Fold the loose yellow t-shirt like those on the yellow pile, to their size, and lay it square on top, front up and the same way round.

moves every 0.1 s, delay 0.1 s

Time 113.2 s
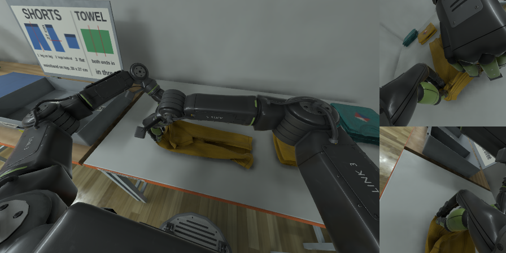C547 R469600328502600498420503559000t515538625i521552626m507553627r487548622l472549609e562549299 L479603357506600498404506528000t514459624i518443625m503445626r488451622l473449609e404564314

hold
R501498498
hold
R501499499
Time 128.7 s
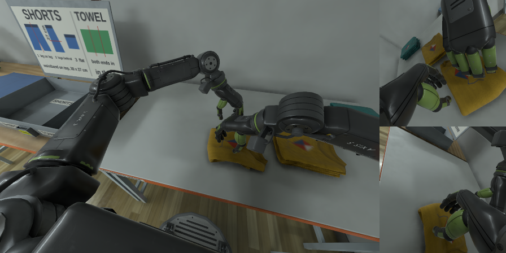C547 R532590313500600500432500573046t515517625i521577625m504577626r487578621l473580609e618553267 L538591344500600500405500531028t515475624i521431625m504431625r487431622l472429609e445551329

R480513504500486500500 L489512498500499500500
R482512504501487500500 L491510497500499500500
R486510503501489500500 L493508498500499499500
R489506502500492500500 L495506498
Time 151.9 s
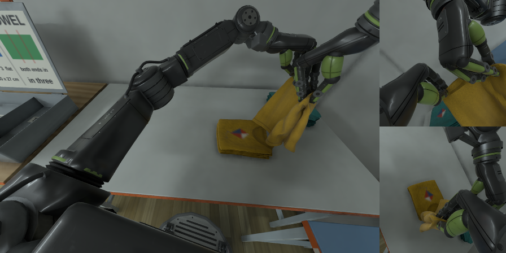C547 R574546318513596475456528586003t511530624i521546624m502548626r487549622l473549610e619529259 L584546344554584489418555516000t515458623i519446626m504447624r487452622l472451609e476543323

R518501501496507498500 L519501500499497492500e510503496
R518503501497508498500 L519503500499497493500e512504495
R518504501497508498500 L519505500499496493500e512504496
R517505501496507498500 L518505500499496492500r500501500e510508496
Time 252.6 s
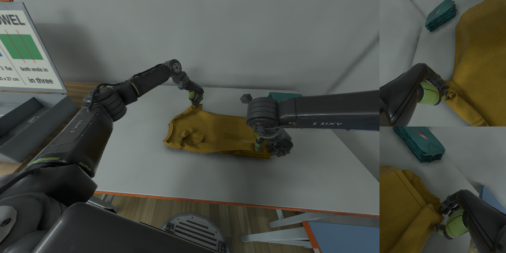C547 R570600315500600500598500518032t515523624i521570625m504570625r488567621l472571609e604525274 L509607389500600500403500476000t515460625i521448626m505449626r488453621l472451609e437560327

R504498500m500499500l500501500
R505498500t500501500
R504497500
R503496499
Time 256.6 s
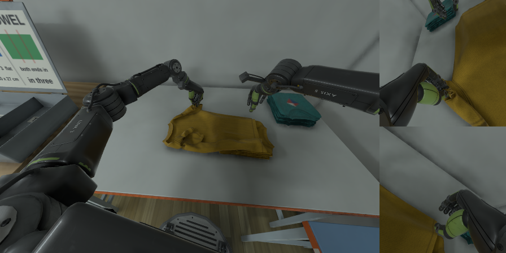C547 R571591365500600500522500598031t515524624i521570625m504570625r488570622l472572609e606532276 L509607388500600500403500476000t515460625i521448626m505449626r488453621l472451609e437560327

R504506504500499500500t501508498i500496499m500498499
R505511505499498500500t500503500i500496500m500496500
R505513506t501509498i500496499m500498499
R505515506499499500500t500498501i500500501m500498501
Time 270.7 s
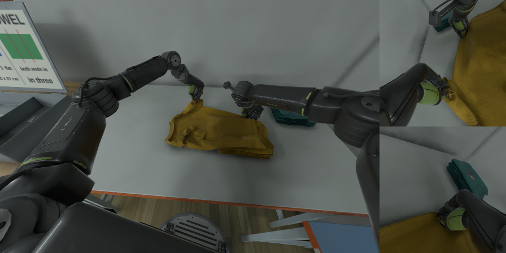C547 R572611369504600502586496550000t515546623i521551626m506545624r487547621l473549609e586541291 L509598387501600500406500466000t515460625i521448626m505449626r488453621l472451609e433555327

R501487499500499501500
R501485498500499501500
R501484498499499501500
R501485498499499502500
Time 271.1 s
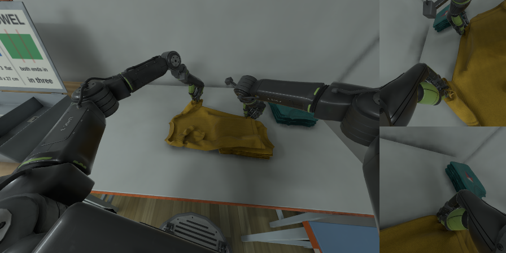C547 R573606368502600501586498552000t515546623i521551626m506545624r487547621l473549609e587539290 L509598387500600500406500466000t515460625i521448626m505449626r488453621l472451609e433555327

R501487498499499502500
R501489498
R501491499500499500500
hold
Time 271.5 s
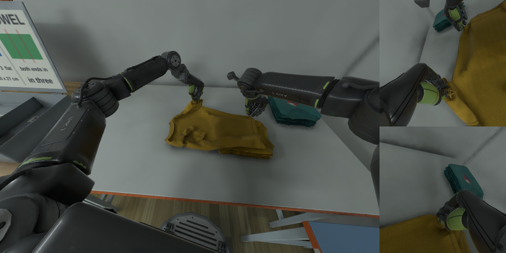C547 R573601368500600500585500553000t515546623i521551626m506545624r487547621l473549609e588536289 L509598387500600500406500466000t515460625i521448626m505449626r488453621l472451609e433555327

hold
hold
Rt501510496i499491497m498500500r500502500l500501500
Rt501506497i500494498m498503500r500504500l500504500
Rt500501499i500497499m498504501
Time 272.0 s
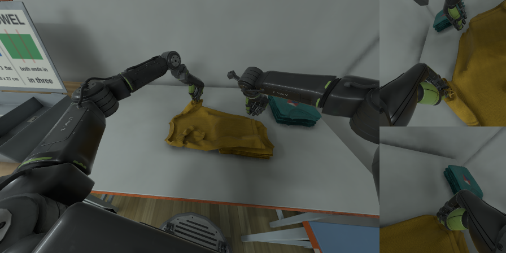C547 R573600368500600500585500553000t515545623i521552626m505546624r487548621l473549609e589535289 L509598387500600500406500466000t515460625i521448626m505449626r488453621l472451609e433555327

Rt500497499i500499499m499505501
Rt500498499i500499499
Rt500500499i500498499m499503501
R500498499
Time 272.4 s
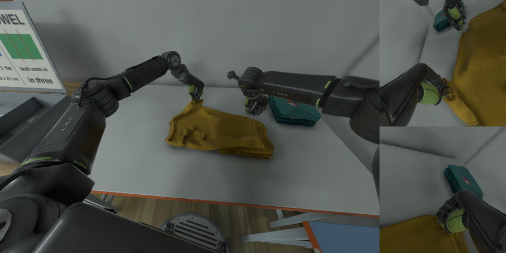C547 R573600368500600500585500553000t514542622i522552625m503551625r487551621l473553609e589536289 L509598387500600500406500466000t515460625i521448626m505449626r488453621l472451609e433555327

hold
Rm501499500
hold
Ri500498500
Rt501502500
Rm500499499
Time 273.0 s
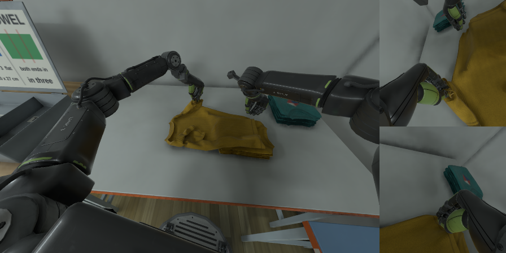C547 R573600368500600500585500553000t514542622i522551626m504550626r487551621l473553609e589535289 L509598387500600500406500466000t515460625i521448626m505449626r488453621l472451609e433555327

Rt501503500i499498499
hold
hold
hold
hold
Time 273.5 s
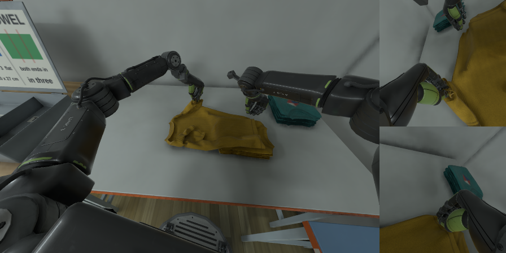C547 R573600368500600500585500553000t514543623i522552626m503550625r487551621l473553609e589535289 L509598387500600500406500466000t515460625i521448626m505449626r488453621l472451609e433555327

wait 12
R500499499500498500500 L501497498501499500500
R499498500500495500500t501498500i500501500m500503500r500504501l499503501 L501495497
R497498501500491501500t501487501i501512502m500511501r500512501l498511501 L500494496500498500500
R496498502500489501500t500477501i501519501m500521501r500522500l499518501 L501493496500497500500
R496498502500488500500t500477500i500520500m500522500l500517500 L501492496500496500500
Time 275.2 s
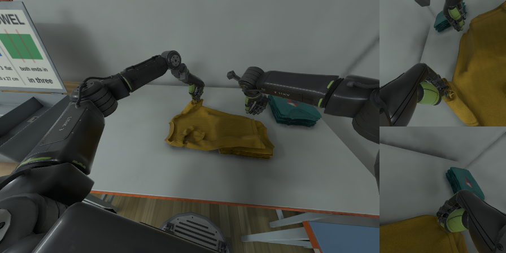C547 R572600369500600500580500559000t514540623i522554626m503554625r487555622l472556610e590535288 L509597386501600500407501464000t515460625i521448626m505449626r488453621l472451609e432555327

R496497503500487500500t500485500i499515499r501510499 L501491495500496500500
R495497503500486500500i499508499r500506500l501508499 L501491495500496500500
R495498503500486500500t501499501i499503499m501502500r500504500l501506499 L502491495500497500500
R495498503500486500500 L501491495500497501500
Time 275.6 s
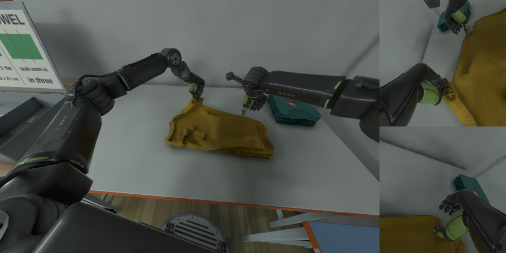C547 R570599370500600499567500574042t514518624i521575626m503575625r488572622l472574610e592535287 L509593384501600500409501459000t515460625i521448626m505449626r488453621l472451609e430553326

R496498503500487500500 L501491495500496501500
R496497502500487500500 L501491495500496500500
R495497502500486501500 L501492495500497500500
R495498503500486501500 L501492495500497500500
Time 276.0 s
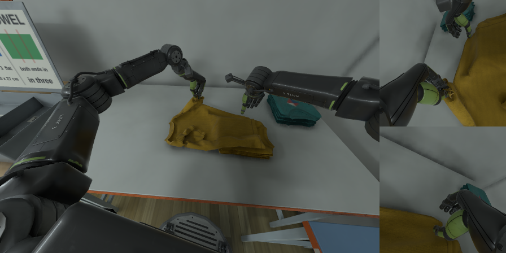C547 R568599372501600499551500586042t515518625i521575625m504575625r487576622l473578609e594535286 L510590383500600500411500454000t515460625i521448626m505449626r488453621l472451609e429551326

R496498503500487500500 L501491495500496500500
R496497503500488500500 L501491496500496500500
R496497502501488500500 L501493496500497500500
R497498501501490500500 L501494496500498500500
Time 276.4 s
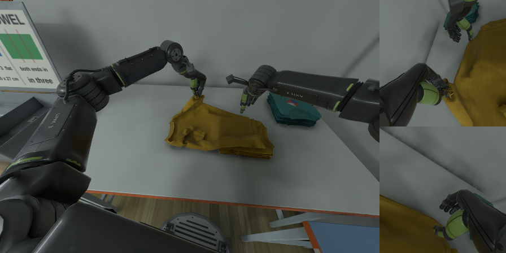C547 R566598374500600499533501595042t515518625i521575625m504575625r487576622l473578609e596537285 L510587382500600500414500449000t514460625i521448626m505449626r488453621l472451609e428549326

R498499501500494500500 L501495497
R499498500500497501500 L500496498500499500500
R499499499
hold
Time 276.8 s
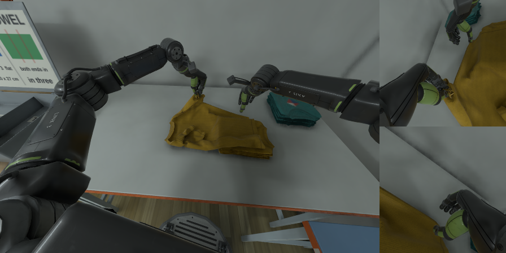C547 R565598375500600500522500597042t515518625i521575625m504575625r487576622l473578609e597537285 L510585381500600500415500447000t514460625i521448626m505449626r488453621l472451609e428548326

R500499499
hold
hold
R497499500497500500500
R494500502494499501500
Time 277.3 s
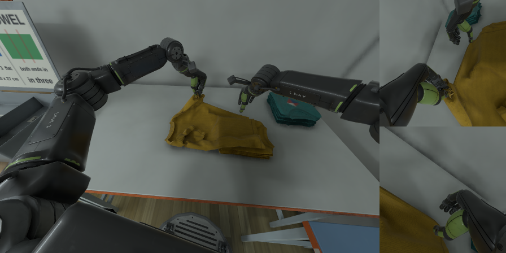C547 R565598375500600499522501597042t515518625i521575625m504575625r487576622l473578609e597537285 L510585381500600500415500447000t514460625i521448626m505449626r488453621l472451609e428548326

R490503503492498502500
R489504503491498502500
R488505503490498502500
R489506503490498502500
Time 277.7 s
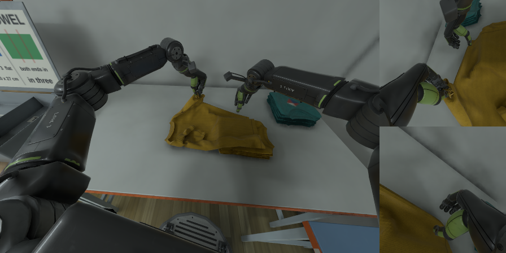C547 R561599376497599487519514597042t515518625i521575625m504575625r487576622l473578609e591540289 L510585381500600500415500447000t514460625i521448626m505449626r488453621l472451609e428548325

R491508502490497501500
R493509500491497501500
R495510499493498501500
R496510499494498501500
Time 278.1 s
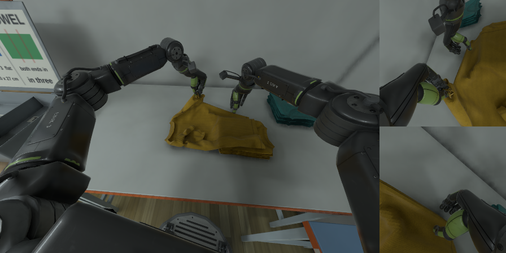C547 R557604377496596472515528595042t515518625i521575625m504575625r487576622l473578609e581544294 L510585381500600500415500447000t514460625i521448626m505449626r488453621l472451609e428548325

R497508498495498501500
R498507497497499501500
R500503498
hold
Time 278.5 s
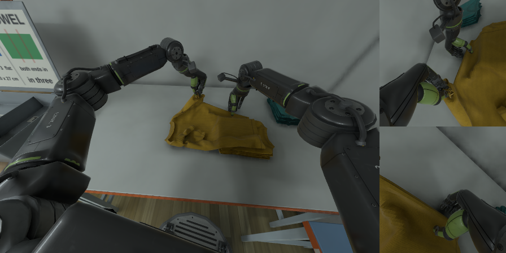C547 R556608376495594466513535593042t515518625i521575625m504575625r487576622l473578609e575548296 L510585381500600500415500447000t514460625i521448626m505449626r488453621l472451609e428548325

hold
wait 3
R502499498
hold
hold
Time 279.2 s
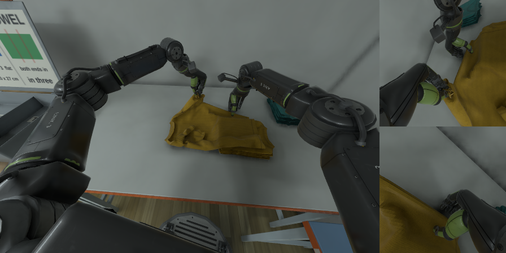C547 R556608376495594466513534593042t515518625i521575625m504575625r487576622l473578609e575548296 L510585381500600500415500447000t514460625i521448626m505449626r488453621l472451609e428548325

hold
R500499497t500507500i500495500m500495500r500495500l500495500
R500500496
R500500495t500507500i500495500m500495500r500495500l500495500
R500501495t500506500i500495500m500495500r500495500l500495500
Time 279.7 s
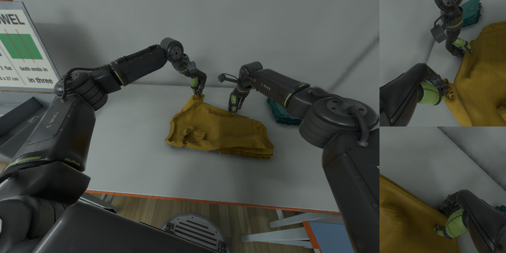C547 R556608376495594466513534593034t515523625i521572625m504572626r487572622l473575609e576548296 L510585381500600500415500447000t514460625i521448626m505449626r488453621l472451609e428548325

R500501496t500505500i500495500m500495500r500495500l500495500
R500500496t500505500i500495500m500495500r500495500l500495500
R500500495t500505500i500495500m500495500r500495500l500495500
R500500495t500506500i500495500m500495500r500495500l500495500
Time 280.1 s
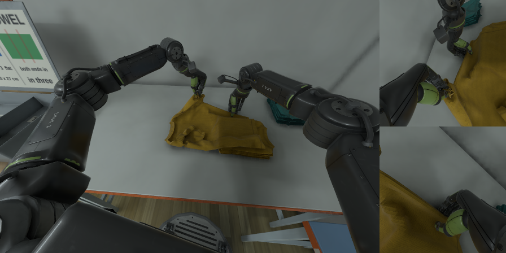C547 R556609374495594466513534593022t515529625i521566625m504566626r487567622l473569609e578548295 L510585381500600500415500447000t514460625i521448626m505449626r488453621l472451609e428548325

R500500496t500505500i500495500m500495500r500495500l500495500
R500500496t500506500i500495500m500494500r500495500l500495500
R500500496t500506500i500495500m500494500r500495500l500495500
R500500497t500506500i500494500m500494500r500495500l500495500
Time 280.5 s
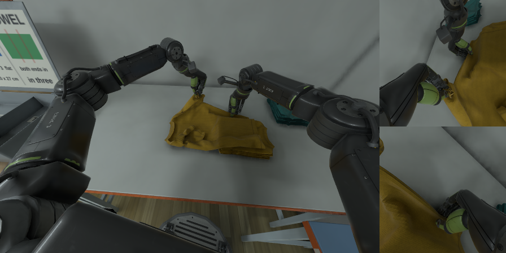C547 R556609373495594466513534593010t515535625i521560626m504560626r487561622l473563609e580547295 L510585381500600500415500447000t514460625i521448626m505449626r488453621l472451609e428548325

R500500497t500506500i500494500m500494500r500494500l500495500
R501500496t499507500i500494500m500494500r500494500l500495500
Ri500493499m500494499r500494500l500495500
R500499498i500491498m500493499r500494500l500495500
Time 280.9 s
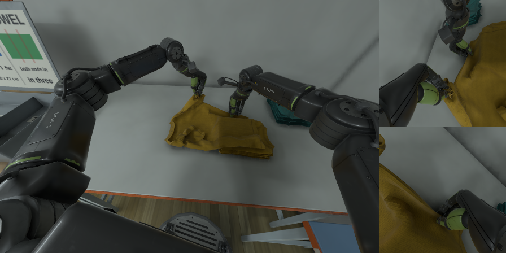C547 R556610372495594466513534593000t515540626i521556627m504554626r487554622l473557609e581547294 L510585381500600500415500447000t514460625i521448626m505449626r488453621l472451609e428548325

Rt501514496m500496498r500495500l500494500
Rt502528490i498486495m500493496
Rt504540482i497480491m501490494
Rt505543479i497478489m501488493
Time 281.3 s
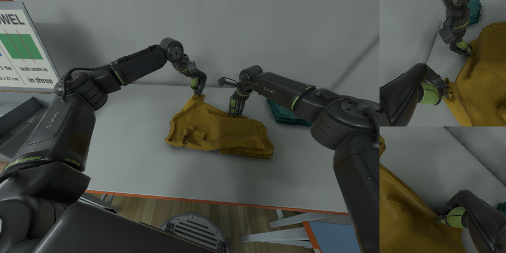C547 R556610372495594466513534593000t515540626i522554627m504552627r487548622l473550609e581547294 L510585381500600500415500447000t514460625i521448626m505449626r488453621l472451609e428548325

hold
Rt505540480i496480490
hold
hold
R501497498i497479490
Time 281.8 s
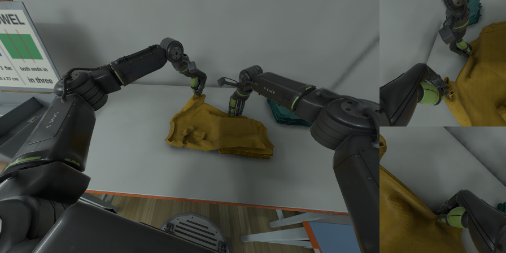C547 R555610372495594466513534593000t514543625i522553626m504553626r487547622l473549609e581547294 L510585381500600500415500447000t514460625i521448626m505449626r488453621l472451609e428548325

R501494498
R501490498501500500500
R501488499
R501487499501500500500
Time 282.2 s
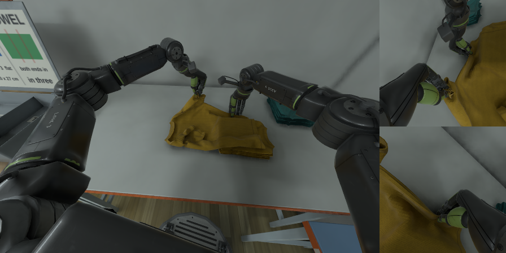C547 R555608372495594467513534593000t514543625i522553626m504553626r487547622l473549609e582546294 L510585381500600500415500447000t514460625i521448626m505449626r488453621l472451609e428548325

R501487498501500499500
R502487498501500499500
R501488499501500500500
R501490499
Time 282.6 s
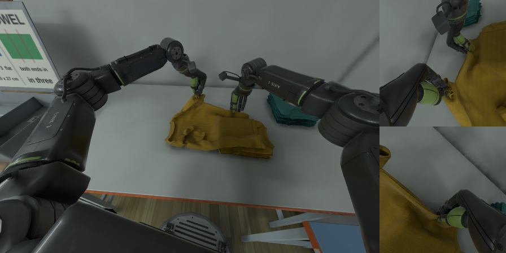C547 R556603372496595468513532594000t514543625i522553626m504553626r487547622l473549609e582543293 L510585381500600500415500447000t514460625i521448626m505449626r488453621l472451609e428548325

R501492499501500500500
hold
R500498498
R500499498
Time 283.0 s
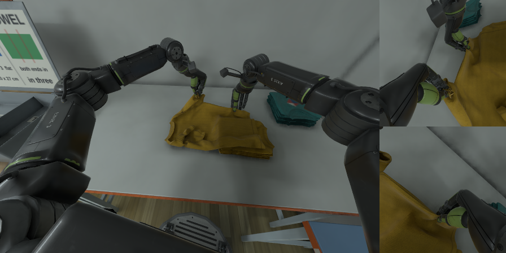C547 R556600372496595469513531594000t514543625i522553626m504553626r487547622l473549609e583542293 L510585381500600500415500447000t514460625i521448626m505449626r488453621l472451609e428548325

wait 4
R500495498501501500500 L500499497500501500500
R501491497 L499499495500502500500
R502488495501502500500 L497499493500503500500
R501486494501503500500 L495498491500504500500e492498497
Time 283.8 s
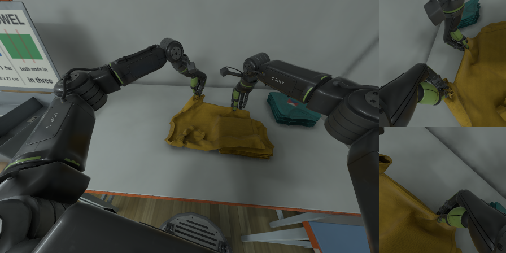C547 R556598372496595470514530594000t514543625i522553626m504553626r487547622l473549609e584541292 L510585380500600500415500448000t514460625i521448626m505449626r488453621l472451609e427548325

R501485492502504500500 L495498489500505500500
R501487491502504500500 L495498488500506500500
R501489489502504499500e507488494 L495500487500506500500
R500490488502504499500 L495500486500507500500
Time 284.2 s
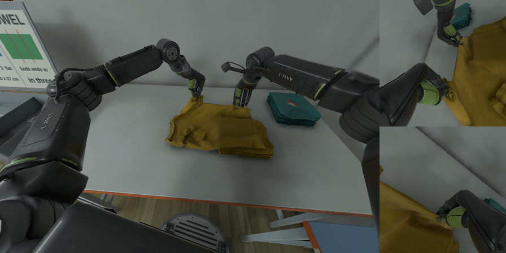C547 R556593369494596472519528594000t514543625i522553626m504553626r487547622l473549609e587537290 L508585376500600500411500454000t514460625i521448626m505449626r488453621l472451609e424548324

R500491485501505500500 L495500484500508500500
R500493483501505500500 L495500483500509500500
R500494483502505500500 L495500483500509501500
R500496484502505500500 L495501484500508501500
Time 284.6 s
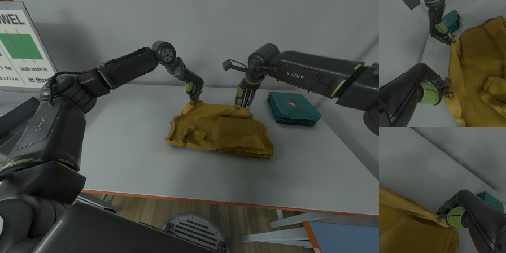C547 R556589364494597475525526593000t514543625i522553626m504553626r487547622l473549609e592532286 L506585370501600500406501465000t515460625i521448626m505449626r488453621l472451609e419549323

R500498485501505500500 L496502484500508500500
R499500486501505499500 L495503484500508500500
R499501486501505499500 L496505485500508500500
R499502486501504500500 L496506486500507500500
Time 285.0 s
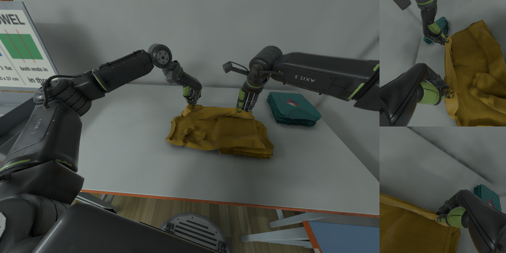C547 R555589358492597478533523592000t514543625i522553626m504553626r487547622l473549609e596529283 L503587363500600500403500477000t515460625i521448626m505449626r488453621l472451609e416551321

R500503488501504500500 L496507485500507500500
R500503489501504499500 L497507486500507500500
R500503489501504499500 L497509487500507500500e494502497
R500504490502504499500 L497509487500507500500
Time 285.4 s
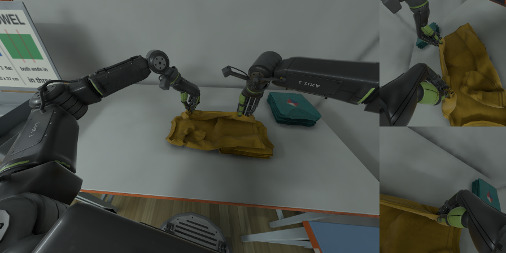C547 R555590353492598480539521590000t514543625i522553626m504553626r487547622l473549609e598528281 L502590357500600500401500487000t515460625i521448626m505449626r488453621l472451609e413554320

R500504491502503499500 L497509488500507500500
R499505491501503500500 L497510489499507501500
R499505492501503500500 L498510490499506501500
R500506493 L498510490500505500500
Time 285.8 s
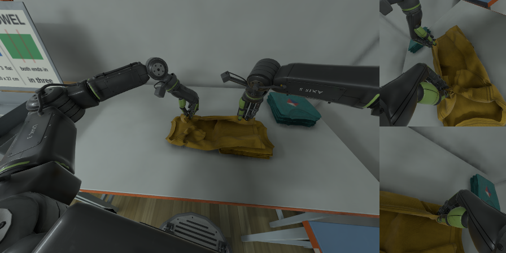C547 R555592349492598483543519588000t514543625i522553626m504553626r487547622l473549609e600528280 L500595353500600500400500498000t515460625i521448626m505449626r488453621l472451609e411555319

R500505495501501499500 L498508492500504500500
R500503496 L499505495500503500500
R500501497500501500500 L500503497
hold
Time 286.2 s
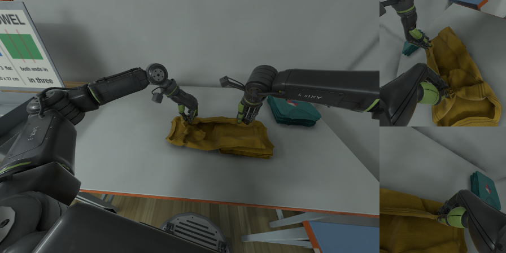C547 R554595347492598485545517587000t514543625i522553626m504553626r487547622l473549609e600528280 L499598350500600499400500504000t515460625i521448626m505449626r488453621l472451609e410557318

hold
hold
hold
R501499499502500499500 L500500498501501500500
R500500498503500498500 L500502498
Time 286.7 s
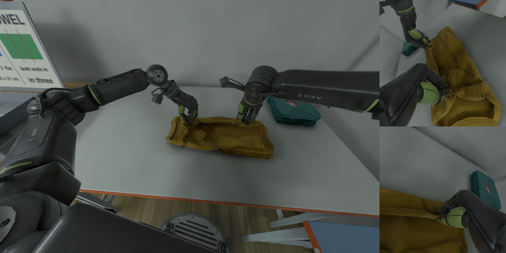C547 R554595347492598485546517587000t514543625i522553626m504553627r487547622l473549609e600528280 L499599349500600500400500505000t515460625i521448626m505449626r488453621l472451609e409557318

R500501497505500497500 L499504497500501500500
R500502497506500497500 L499505496500502500500
R501503497507500497500 L499506495500502500500
R501504497508500496500 L499506495500502500500
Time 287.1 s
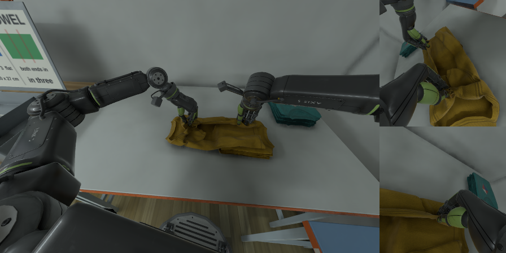C547 R554596347496600492547509588000t514543625i522553626m504553626r487547622l473549609e601527279 L499601348500600500400500507000t515460625i521448626m505449626r488453621l472451609e409558318

R500503497508500496500 L499506496
R500502497507500496500e497497501 L499505496500502500500
R500502497506500497500 L499504497
R500501498504500498500 L499503497
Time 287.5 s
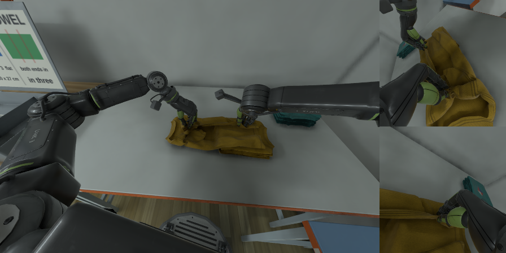C547 R554598346502600503547496588000t514543625i522553626m504553626r487547622l473549609e600527279 L499604347501600500400501510000t515460625i521448626m505449626r488453621l472451609e408560317

hold
L500500499
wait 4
R500500498t506538481i497479491m501488494 Lt505465482i498521490
R500500497t504526489i498488495m500494496r500505500l498505501 Lt503476489i499512494m500503496r499494501l499494501
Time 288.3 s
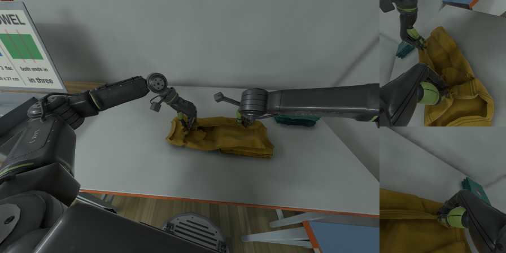C547 R554598346503600505547494588000t514543625i522553626m504553626r487547622l473549609e600527279 L498605347501600500400501510000t515460625i521448626m505449626r488453621l472451609e408560317

R500499496t502500498i499506500m500507499r500513500l498514501 Lt501499497i500495499m499490500r499487501l498487501
R501499496t501485499i499515499m500514499r499521500l499520500 Lt500515500i500484499m499484500r500478500l500480500
R501499497t502484499i499516499m501512499r500517500 Lt500519500i499483499m500487499r500482500l501482499
R500499497t501479499i499514499m500512500r500511500l501509499 Lt500519501i499484499m500487499r501489499
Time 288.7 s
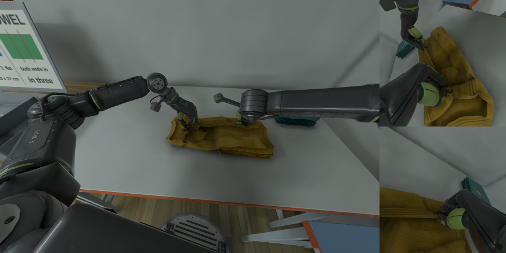C547 R554598345504600505547494588002t514542624i521558626m504559625r487559622l471561610e600526279 L498605347500600500400500510004t515461623i522442625m504441626r487441622l471440610e408560317

R500499497t500490500i500506500m500505500l501505499 Lt500508500i500494500m500494500r501495500l501494499
R500498497i500501500 Lt500502500
R500498496i500498500 Lt500499500i500502500r500499500l500499500
Rt500501500
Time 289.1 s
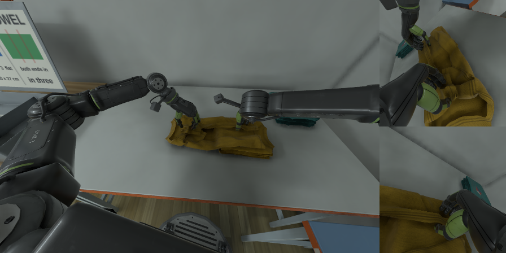C547 R554598345504600505547493588032t515523624i521571625m504569625r487570622l472572609e601526279 L498605347500600500400500510034t515478624i521428625m504429625r488429622l473428609e408560317

R500499498i500499500 Li500501500
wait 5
R500500499
hold
R500499499
